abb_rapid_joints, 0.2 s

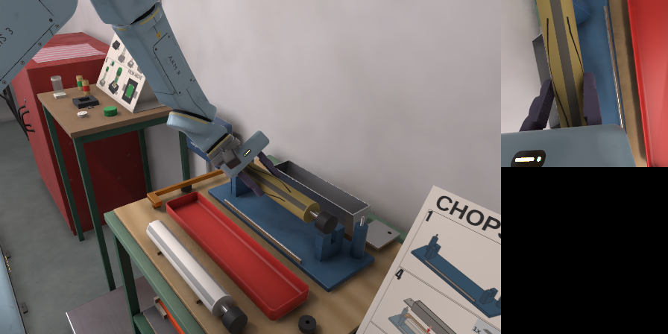R joints -17 49 -4 106 -93 51 -8, 620 2 126, 37 -64 -67, -87 0 -49, 39. Torso joints 579. Base. Camera 213 -495 533, 53 69 -49, 79 -61 1
MoveAbsJ [-17.3,48.6,-3.8,106.0,-93.3,51.2,-7.8], vmax, fine, tool0;
g_MoveTo 38.9;
Set_torso [579.3];
Set_base [0.0,0.0,0.0];

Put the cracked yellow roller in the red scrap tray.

MoveAbsJ [-17.5,46.7,-1.9,113.1,-89.3,51.5,-11.8], vmax, fine, tool0;
g_MoveTo 29.5;
